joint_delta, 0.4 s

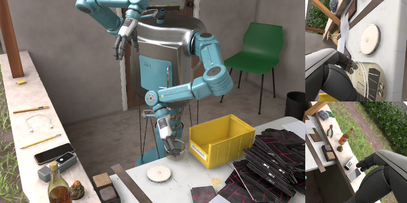R joints 139 7 -84 103 -87 96 -84, 407 43 419, 0 0 -100, 100 0 0, 96, tips 15 -12 123, 21 106 124, 4 106 125. L joints 93 39 -114 116 47 -107 105, 439 292 61, -27 42 -87, -85 -53 1, 78, tips 15 1 126, 21 -92 125, 4 -92 125. Torso joints 241. Camera 1339 801 816, -73 -50 -46, -56 83 -1

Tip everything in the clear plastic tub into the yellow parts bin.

L499582522554477575535485t500485502i500513500m500507500
